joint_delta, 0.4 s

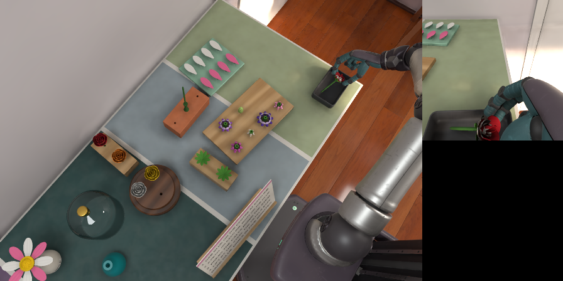R joints 88 60 7 65 45 73 -72, 270 -507 55, 21 54 -82, 93 -36 0, 36, tips 15 20 125, 24 71 126, 6 71 126, -10 40 64, -21 39 57. Torso joints 674. Base. Camera 314 212 1076, 17 -25 -95, -82 -58 1

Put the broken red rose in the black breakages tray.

R501515501500501489488485t500504500i500499500m500499499r500500500l500500500 B500500500
